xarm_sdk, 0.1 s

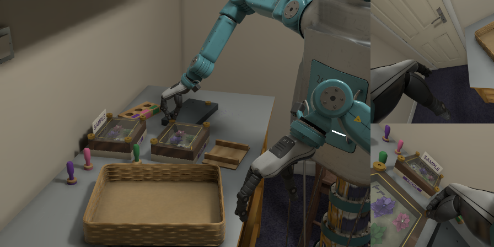R 312 -594 870, 1 0 -100, 77 -64 1, 0, tips 12 39 124, 19 57 127, 6 52 119. L 478 234 1056, 0 0 -100, -100 0 0, 96, tips 15 12 123, 21 -106 124, 4 -106 125. Base. Camera 917 809 1547, -39 -82 -42, -90 43 -1
right.set_servo_cartesian([311.8, -594.0, 870.4, 179.7, -0.5, 50.3])
right.set_gripper_position(0)
right.move_thumb(12.2, 39.2, 124.2)
right.move_index(19.3, 56.5, 126.5)
right.move_middle(5.7, 51.6, 119.3)
left.set_servo_cartesian([478.2, 234.5, 1055.8, 180.0, -0.1, -90.0])
left.set_gripper_position(850)
left.move_thumb(15.2, 12.0, 123.1)
left.move_index(21.2, -105.7, 124.2)
left.move_middle(4.1, -106.2, 125.3)
base.move(0.0, 0.0, 0.0)

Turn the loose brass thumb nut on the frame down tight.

right.set_servo_cartesian([308.3, -598.8, 867.1, 180.0, 0.2, 50.1])
right.move_thumb(18.6, 67.0, 110.4)
right.move_index(19.6, 37.7, 118.9)
right.move_middle(5.4, 51.2, 119.3)
left.set_servo_cartesian([478.2, 233.1, 1056.1, 180.0, 0.0, -90.0])
base.move(-0.1, 0.0, 0.0)
